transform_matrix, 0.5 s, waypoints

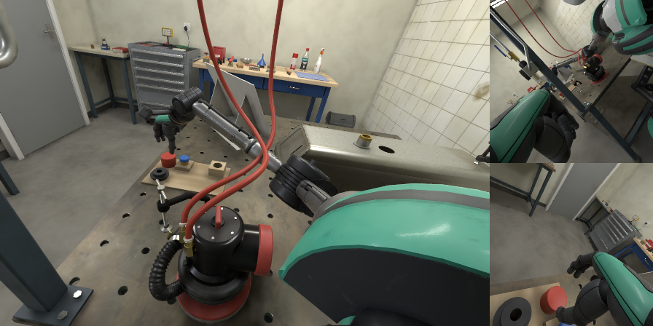R 686 -390 88, 13 -2 -99, 98 -13 13, 60, tips 15 9 125, 24 84 126, 7 84 125, -10 40 66, -22 39 60. L 347 316 217, 5 -42 -91, -9 90 -42, 0, tips 21 -44 80, 17 -47 124, 6 -44 74, -10 -40 66, -22 -38 60. Base. Head -50 28. Camera 127 -69 442, 49 -68 -55, -76 -64 12
right matrix: 0.132 0.983 0.131 0.686 0.991 -0.131 -0.016 -0.390 0.002 0.132 -0.991 0.088; gripper: 0.060; thumb: 0.015 0.009 0.125; index: 0.024 0.084 0.126; middle: 0.007 0.084 0.125; ring: -0.010 0.040 0.066; little: -0.022 0.039 0.060
left matrix: -0.994 -0.094 0.051 0.347 -0.107 0.902 -0.418 0.316 -0.007 -0.421 -0.907 0.217; gripper: 0.000; thumb: 0.021 -0.044 0.080; index: 0.017 -0.047 0.124; middle: 0.006 -0.044 0.074; ring: -0.010 -0.040 0.066; little: -0.022 -0.038 0.060
base: 0.000 0.000 0.000
head: -0.872 0.488

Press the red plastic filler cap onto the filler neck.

right matrix: 0.134 0.991 0.025 0.683 0.991 -0.134 0.004 -0.392 0.007 0.024 -1.000 0.064; middle: 0.007 0.085 0.125; little: -0.021 0.039 0.060
left matrix: -0.994 -0.093 0.052 0.346 -0.107 0.902 -0.418 0.315 -0.008 -0.421 -0.907 0.218; index: 0.017 -0.048 0.125; middle: 0.006 -0.043 0.073; little: -0.022 -0.039 0.060
